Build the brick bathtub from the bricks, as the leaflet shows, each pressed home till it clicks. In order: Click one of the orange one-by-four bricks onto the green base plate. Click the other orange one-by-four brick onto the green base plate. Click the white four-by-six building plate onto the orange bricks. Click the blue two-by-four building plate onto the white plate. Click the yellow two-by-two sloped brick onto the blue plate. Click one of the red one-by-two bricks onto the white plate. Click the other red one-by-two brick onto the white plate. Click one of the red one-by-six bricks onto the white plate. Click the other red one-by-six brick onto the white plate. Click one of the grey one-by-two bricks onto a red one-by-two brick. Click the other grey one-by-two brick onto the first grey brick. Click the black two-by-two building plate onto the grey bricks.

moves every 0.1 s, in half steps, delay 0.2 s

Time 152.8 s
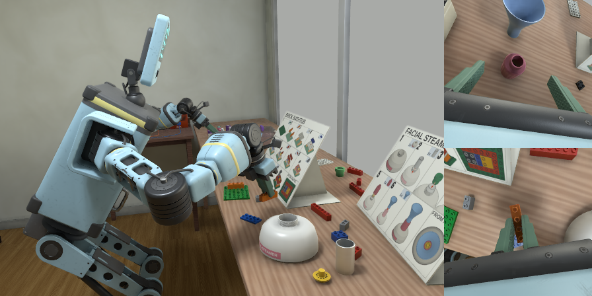C513 R525597499530593521558500419014e459567431 L484583678570571500515485402110e379575698

R500498500
R500490500e497492499 L500492500e502498499
R500478500e499486503 L500478500e504488498
R500464500e498480505 L500464500e504476498
R500454500e499474507 L500456500e504466498
R502446499499500498500e499466507 L500444500e503456501
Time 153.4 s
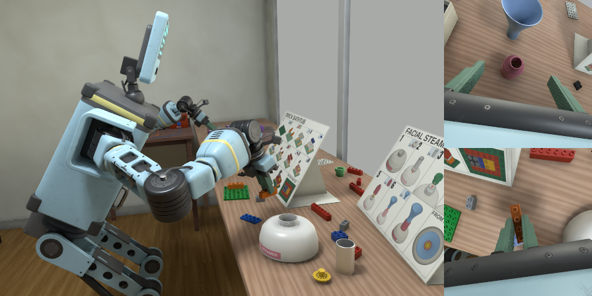C513 R525593499530593521558500419014e459565431 L484579678570571500515485402110e379574698

R500444500e498464505 L500444500500500500500e504452503
R500452500e498464505 L500452500e500456500
R500456500e497462504 L500456500e498458501
R500456500e497462504 L500458500e497458499
R500456500502500499500e496462505 L500456500e497458499
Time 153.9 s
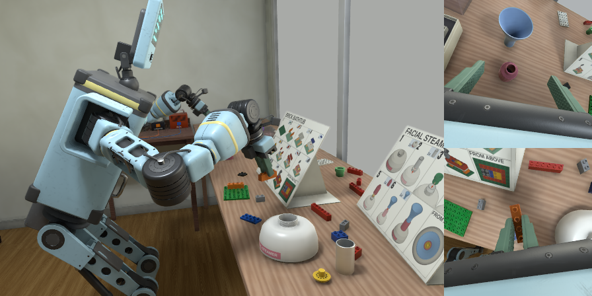C513 R525578499531593521558499419014e459554434 L484564678571571500515485402110e380560698

R500454500e496458505 L500454500e497454499
R500456500e496456505 L500454500e497454499
R500460500e497458506 L500458500e496454500
R500466500e494462505 L500466500e495458498
R500478500499500503500e492464506 L500478500e493466495
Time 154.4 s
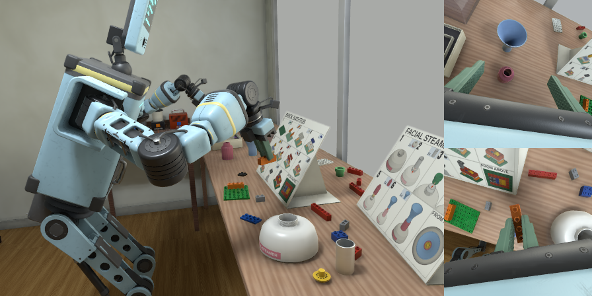C513 R525565499532592522558499419014e458543435 L484551678571571500515485402110e380547698

R500496500e494482505 L500494500e494482497
R500506500 L500504500
L500506500499500503500
hold
hold
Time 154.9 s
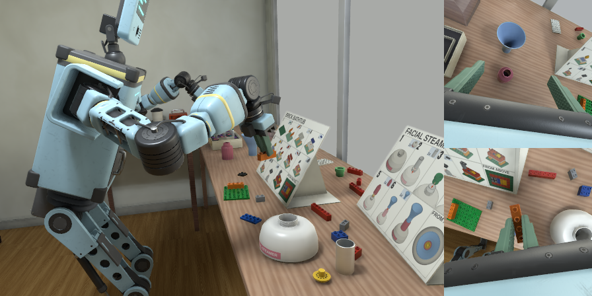C513 R525564499530593522558500419014e457539436 L484550678570571500515485402110e379543697

hold
B500502498
B501505495
B503509490
B504513485
B505516480
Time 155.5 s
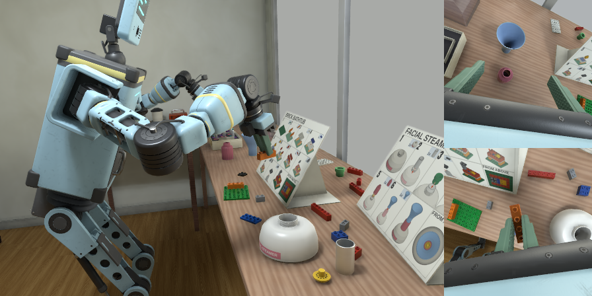C513 R525563499531593522558500418014e456539436 L485549678570572500515485402110e380542699

B507520476
B508524472
B509527468
B510529465
B511531462
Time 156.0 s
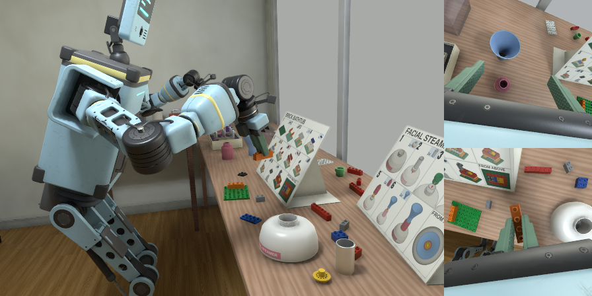C513 R522563497532593519551500414014e448539440 L497549679570572494507485401110e394542708

B512534460
B512536458
B513536456
B513537455
B513537456
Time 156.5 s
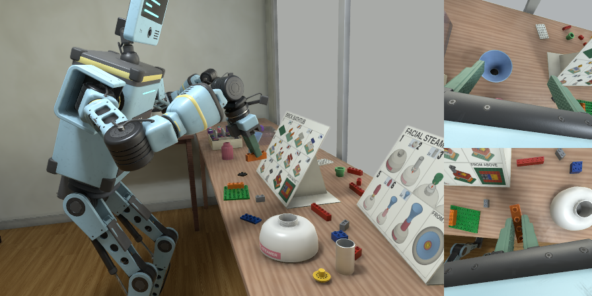C513 R516563495535593514538500407014e435539450 L518549679568572484492485401110e420542723

B513537456
B513536456
B513535457
B512534460
B511532462
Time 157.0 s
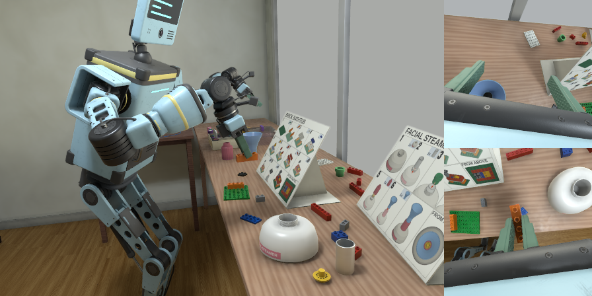C513 R509563494537593508522500402014e421539462 L543549675564572473476485404110e454542734

B510530465
B509527468
B508524472
B507520476
B505516480
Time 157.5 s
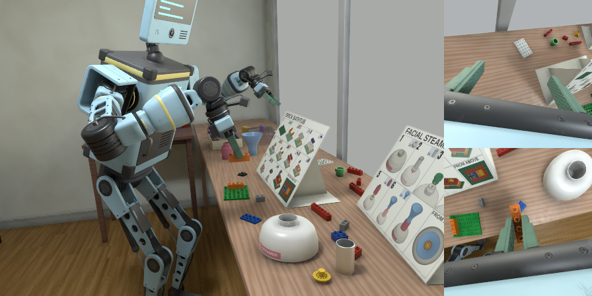C513 R503563494537593502506500400014e411539477 L564549667559572463461485409110e487542740

B504513484
B503509489
B502505494
hold
hold
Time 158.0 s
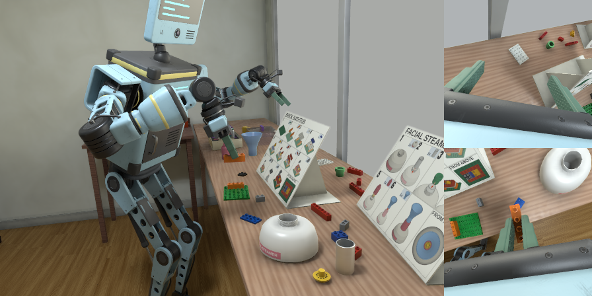C513 R500563494537593500500500400014e408539482 L572549663557572459456485412110e498542740

hold
hold
hold
L500500500
hold
